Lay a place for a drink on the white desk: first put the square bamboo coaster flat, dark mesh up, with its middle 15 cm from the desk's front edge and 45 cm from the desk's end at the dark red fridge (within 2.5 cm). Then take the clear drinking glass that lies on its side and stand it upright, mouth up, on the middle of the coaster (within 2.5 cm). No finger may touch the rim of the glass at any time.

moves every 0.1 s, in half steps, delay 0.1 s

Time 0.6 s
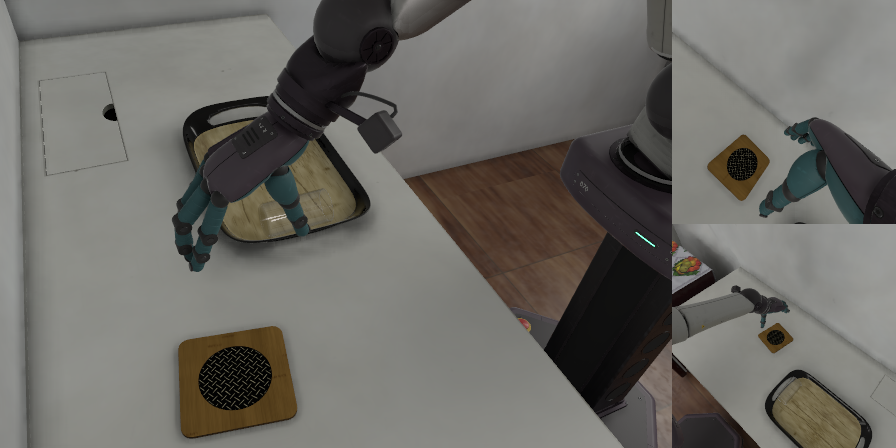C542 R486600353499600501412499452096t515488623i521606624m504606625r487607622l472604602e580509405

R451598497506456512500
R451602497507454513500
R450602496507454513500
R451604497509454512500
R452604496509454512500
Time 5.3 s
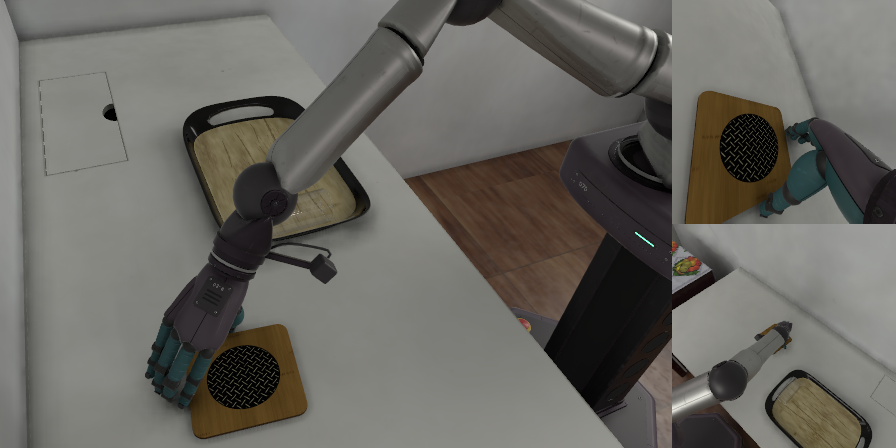C542 R472652351478597506464498407096t514488623i521606624m504606625r487607622l472604602e545552423

R642500510t502501500
R645500513
R645500513
R645500513
R644500512
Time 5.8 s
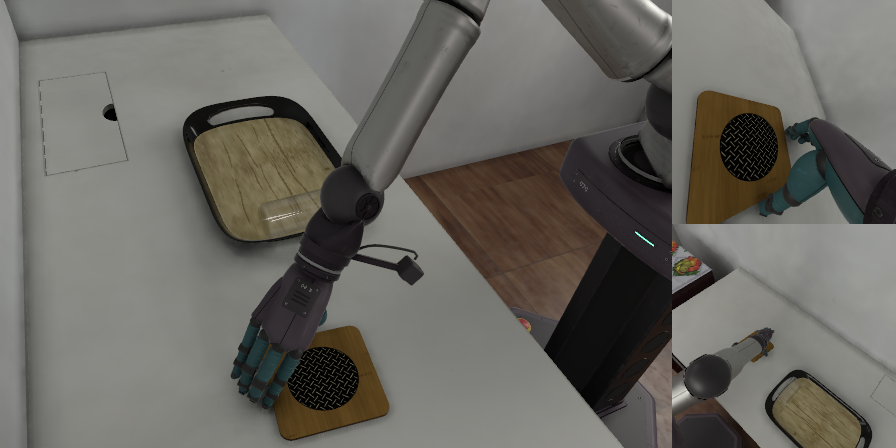C542 R495652352478597506464498407096t515489623i521606624m504606625r487607622l472604602e553536422

R643500513
R640500514t502501500
R628500512t502502500
R602500509t502503500
R572500506
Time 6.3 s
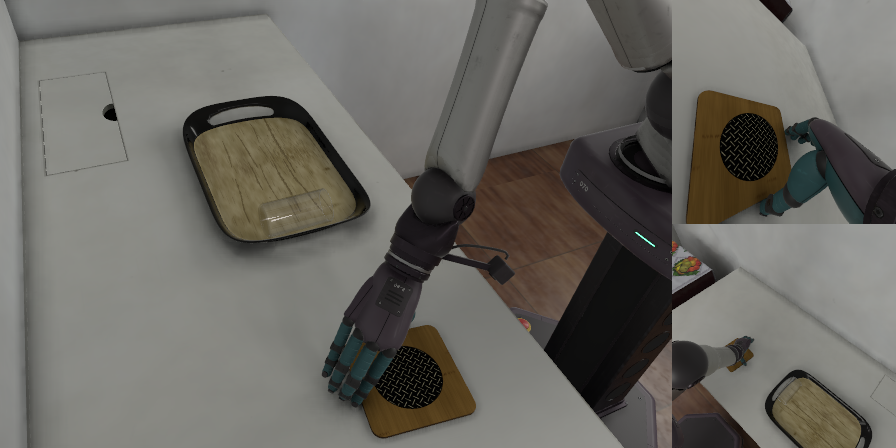C542 R525652354478597506464498407096t515489623i521606624m504606625r487607622l472604602e561524416

R540502504t503503501
hold
R507502501
hold
Rt505501501
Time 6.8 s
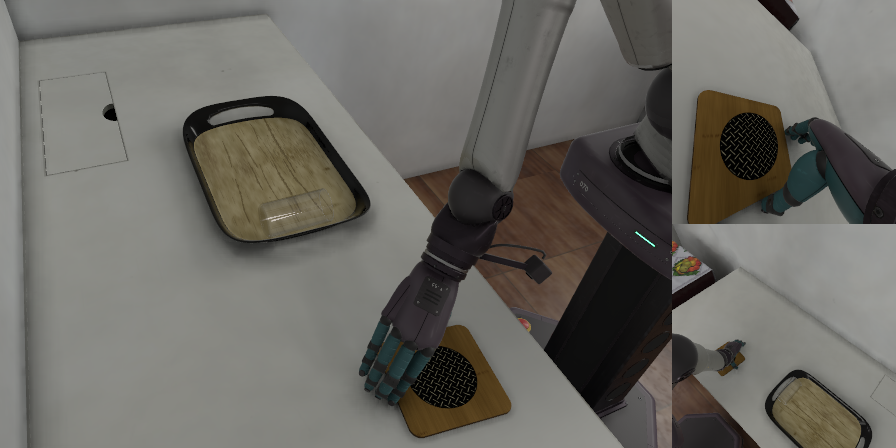C542 R534652355478597507464498407096t514492623i521606624m504606625r487607622l472604602e564521413

hold
Rt504504502m500496500r500497500l500498501
R496490502t502504501m500488500r500488500l500491505
R488474506t501503501m500488500r500488500
R474448523499492502500t501501500m500488500r500489500l501493503
R461424543499484502500t500513501i500492502m500499500r500501500l501500500
R456412565499474502500t501531500i500483504m500497500r500502500l500502499
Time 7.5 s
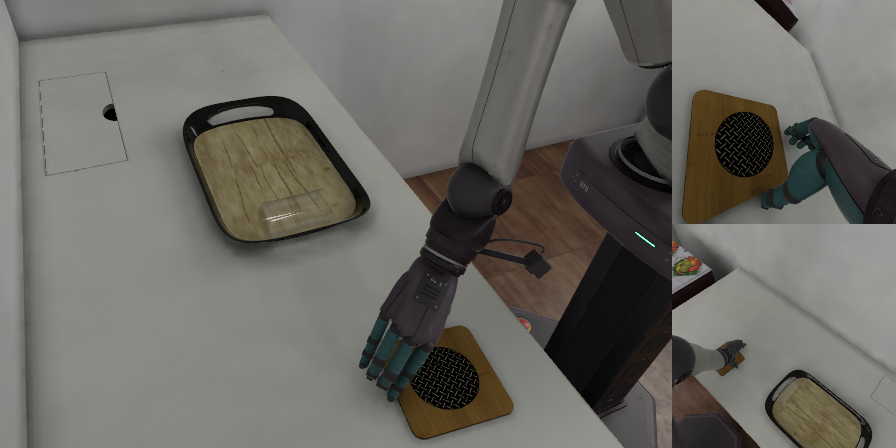C542 R533649355479597506464498407089t515495625i521606624m504593625r488594622l472595607e566519416

R452410580502470501500t500503500i500495501m500498500r500497500l499498501
R449416590502466501500t500496499i500492499r500496500l500497501e540548705
R443422601500462503500t500506499i500494500m500494500r500495500l500496501e541572696
R436436610500458503500t500497499i500502499m500499500r500498500e537594679
R430456618499456502500i500499499e527612656
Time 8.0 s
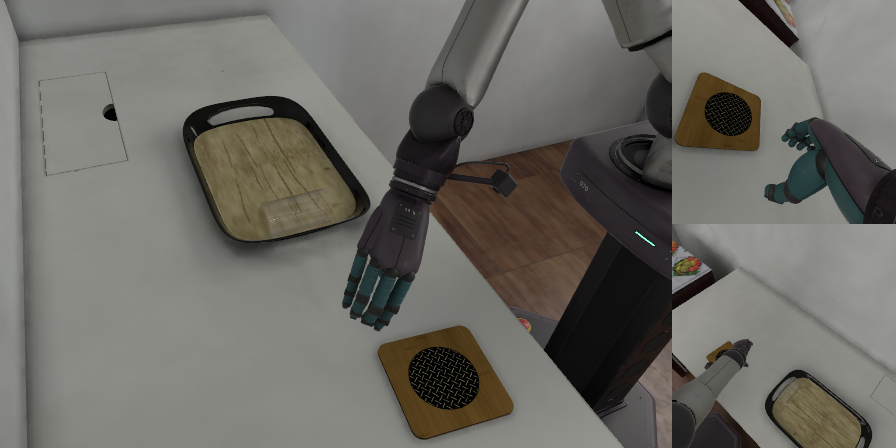C542 R525634368477597503481499402069t515506625i521592626m504590625r488592622l473591608e574523451

R424474626500454503500i500501499
R421486629500454503500i500498500
R421494629500454503500i500499500
R422498627502454501500
R422504624502456501500
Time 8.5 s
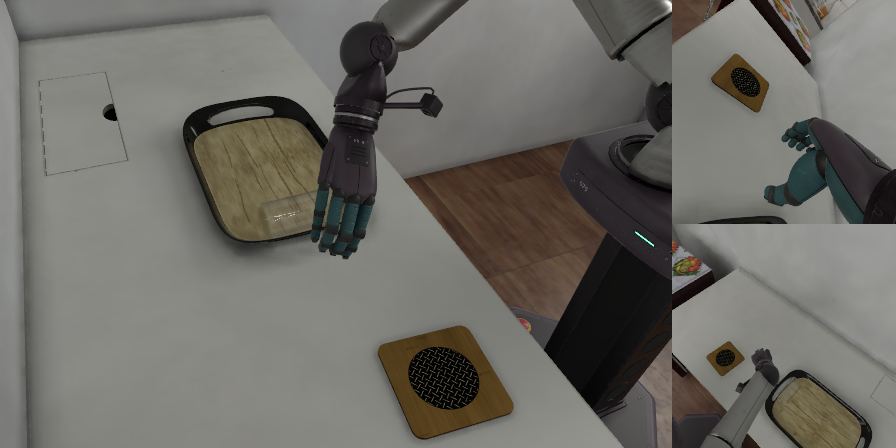C542 R511627391475597496511499401070t515505624i521591626m504589625r488590622l473588610e577545476

R425514621502458501500
R433522608502464501500
R449526584502472501500
R465522557503482500500
R481514531503490500500
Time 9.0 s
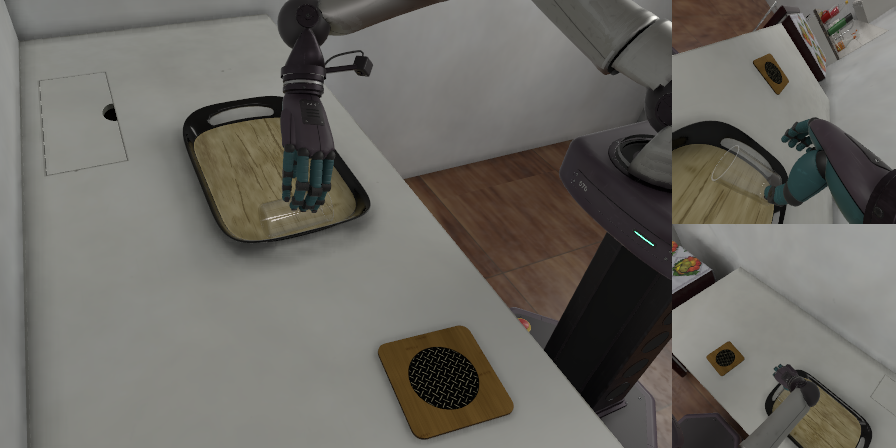C542 R495629416476596489540499408070t515504624i521590626m504589625r488590622l473588610e572559479

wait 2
R502498501500500500500
R503498500
hold
R503504500
R503518500
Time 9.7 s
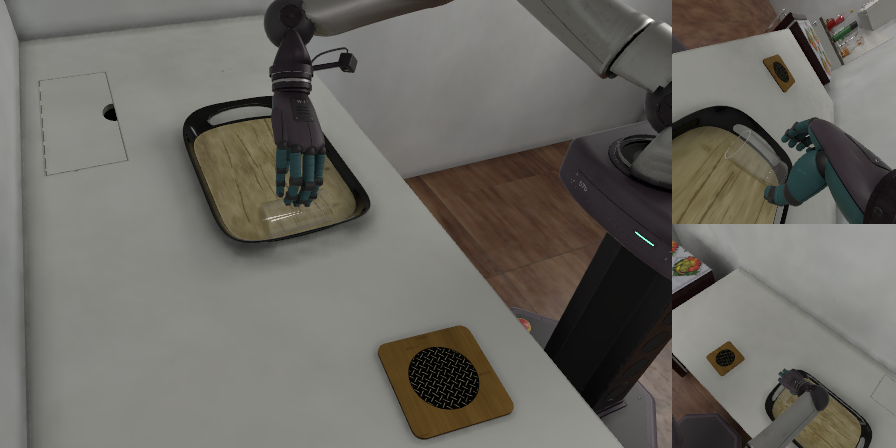C542 R493631420477597489544500410070t515504624i521590626m504589625r488590622l473588610e570562478

R502536501
R500554503
R498562506e492540504
R498558509
R498548509
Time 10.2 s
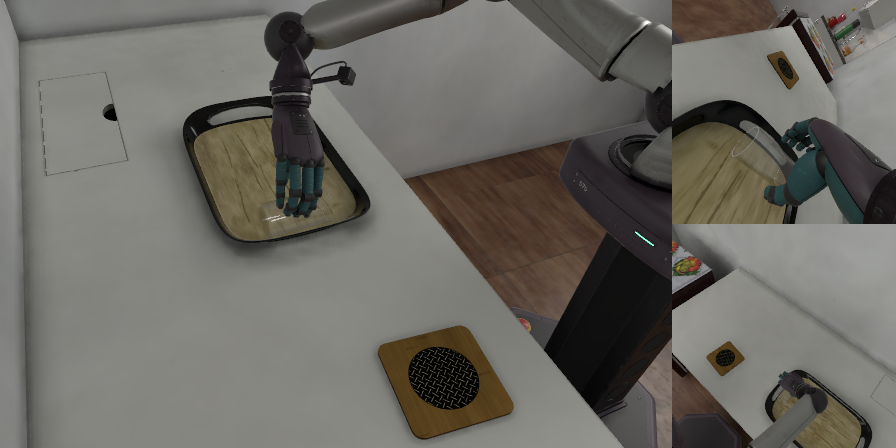C542 R493638420477597488544500410070t515504624i521590626m504589625r488590622l473588610e569566478

R498534509
R498522506
hold
hold
hold
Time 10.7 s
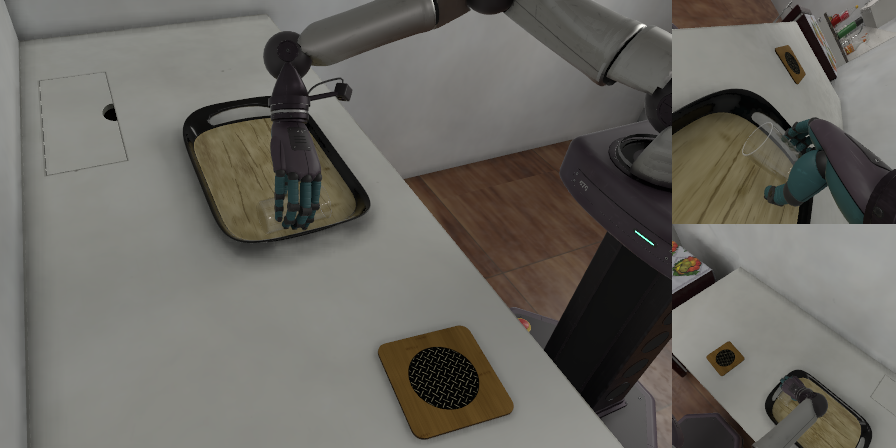C542 R492646422477597488544500410070t515504624i521590626m504589625r488590622l473588610e568570478

hold
R503498500500502500500t500505500i500496500m500495500r500495500l499498500
Rl499498500
Rt500505500i500496500m500495500r500495500l499499499
Rt500505500i500496500m500495500r500495500l499502498
Ri500496500m500495500r500495500
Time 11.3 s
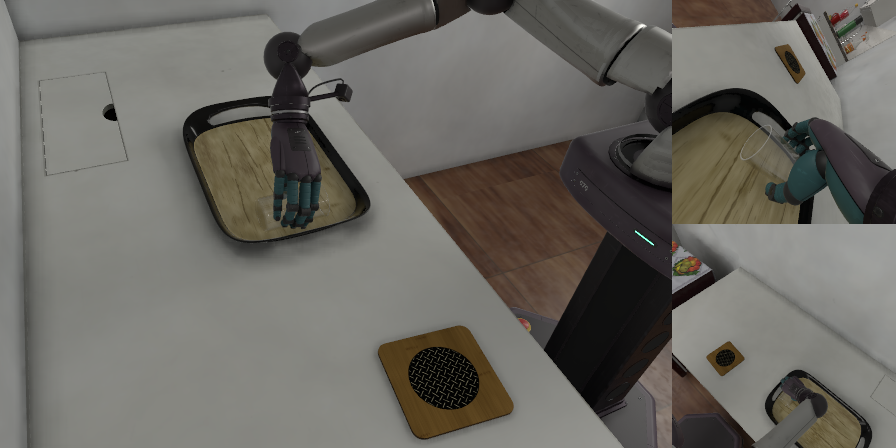C542 R492646422477597489543500410061t515509624i521586626m504585625r488585622l473582611e568570478

Rt499504500i500496500m500495500r500495500l500504498
Rt499499500i500495500m500501500r500495500l500506499
Ri500495500m500501500r500499500l500505500
Ri500495500
Rt500508500i500499500m500497500r500499500l500498501
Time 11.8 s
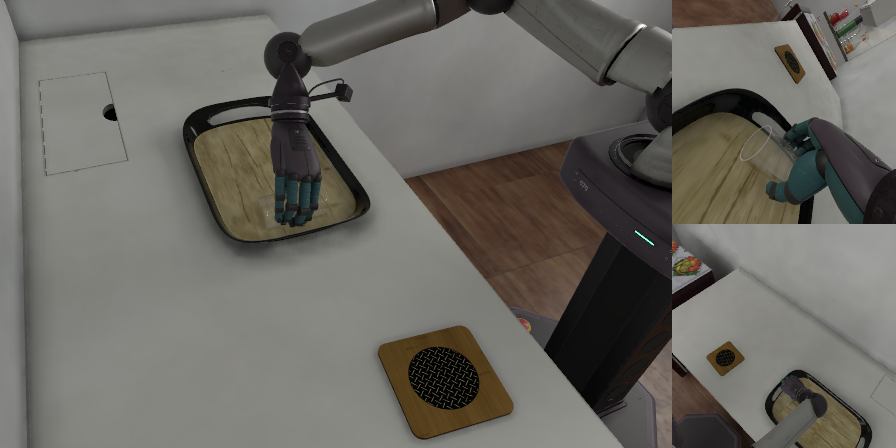C542 R492646422477597489543500410056t515509624i521580626m504582625r488579622l472590609e568570479

Rt501516498i500496499m500495499l500499500
Rt502522497i500492499m500494499r500497499
R501494498t501519498
R503486500t500519498i500488499m500493499
R502470497
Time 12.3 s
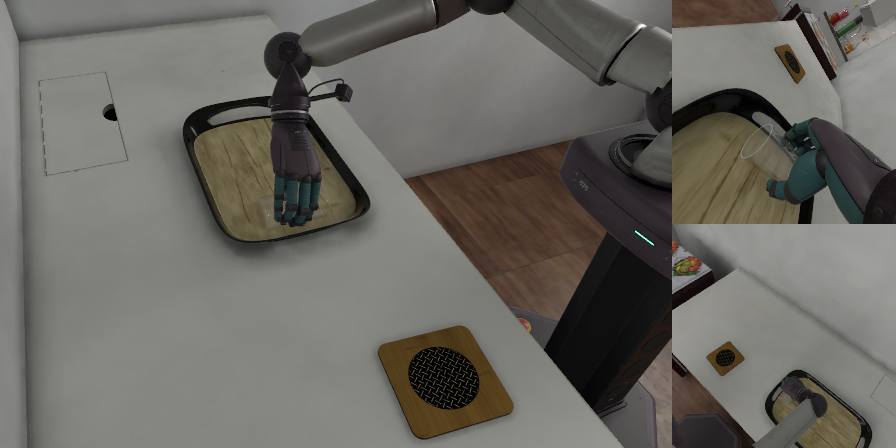C542 R492646422477597489543500410052t516513624i521580625m504581625r487580621l473586610e568570479

R505448494501502496500
R510430487501506486500t500520497
R515416478501510476500
R520412468503512464500
R525416459502516458500
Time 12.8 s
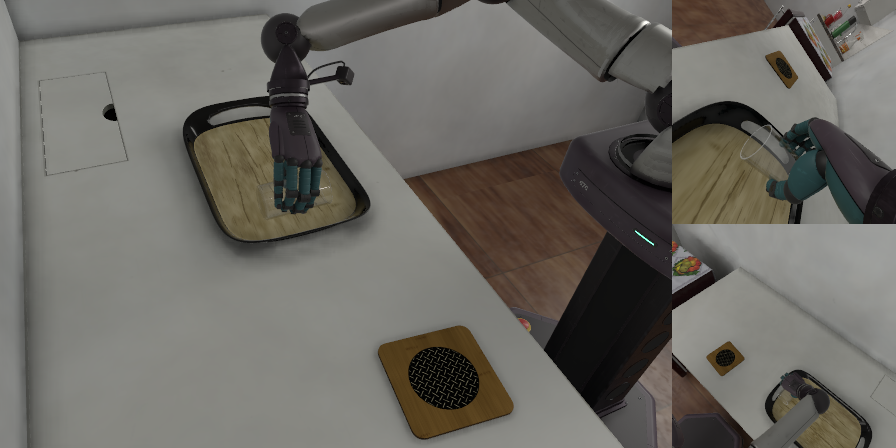C542 R493638421481598489542498409052t516512625i521579626m504580625r487579621l473586610e568565477

R534430448503518454500e474474465
R544450438504518452500e478480467
R551470428503518451500
R558484421503518451500
R561492416503518451500
